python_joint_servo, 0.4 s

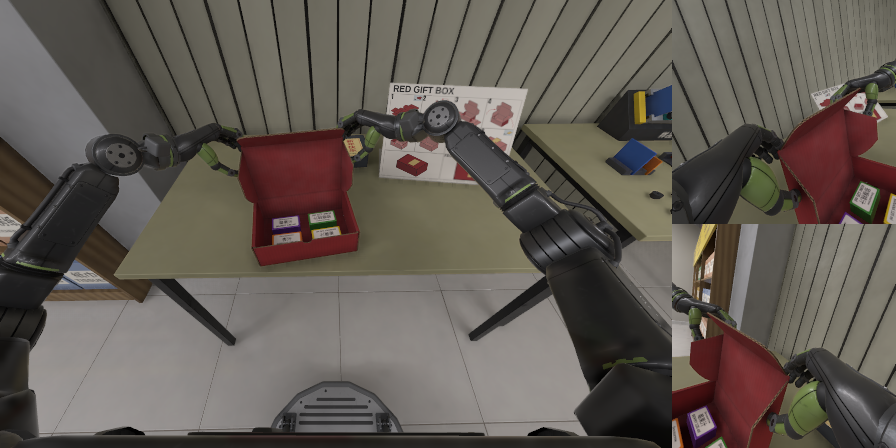R joints 70 27 -55 69 103 -46 -15, 634 -20 1006, 3 62 -78, 69 55 47, 52, tips 14 13 124, 21 79 125, 4 80 125, -13 80 122, -28 82 109. L joints 45 52 -29 96 86 -46 6, 586 221 1004, 26 -57 -78, -85 25 -46, 52, tips 14 -13 124, 21 -79 126, 4 -79 126, -13 -80 122, -27 -82 109. Torso joints 366. Base. Head 0 49. Camera 101 1 1332, 66 0 -75, 0 -100 0
right.servo_j([1.216, 0.470, -0.961, 1.208, 1.797, -0.800, -0.257])
right.gripper.move(0.052)
right.move_thumb(0.014, 0.013, 0.124)
right.move_index(0.021, 0.079, 0.125)
right.move_middle(0.004, 0.080, 0.125)
right.move_ring(-0.013, 0.080, 0.122)
right.move_little(-0.028, 0.082, 0.109)
left.servo_j([0.791, 0.911, -0.500, 1.676, 1.494, -0.810, 0.106])
left.gripper.move(0.052)
left.move_thumb(0.014, -0.013, 0.124)
left.move_index(0.021, -0.079, 0.126)
left.move_middle(0.004, -0.079, 0.126)
left.move_ring(-0.013, -0.080, 0.122)
left.move_little(-0.027, -0.082, 0.109)
torso.move(0.366)
base.move(0.000, 0.000, 0.000)
head.move(0.001, 0.851)

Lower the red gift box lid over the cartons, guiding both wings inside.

right.servo_j([1.214, 0.469, -0.963, 1.215, 1.792, -0.793, -0.249])
right.gripper.move(0.049)
right.move_thumb(0.016, 0.016, 0.124)
right.move_middle(0.004, 0.079, 0.125)
right.move_little(-0.028, 0.083, 0.109)
left.servo_j([0.792, 0.905, -0.505, 1.680, 1.483, -0.806, 0.115])
left.gripper.move(0.049)
left.move_thumb(0.016, -0.016, 0.124)
left.move_index(0.021, -0.078, 0.126)
left.move_little(-0.027, -0.082, 0.110)
head.move(0.003, 0.851)
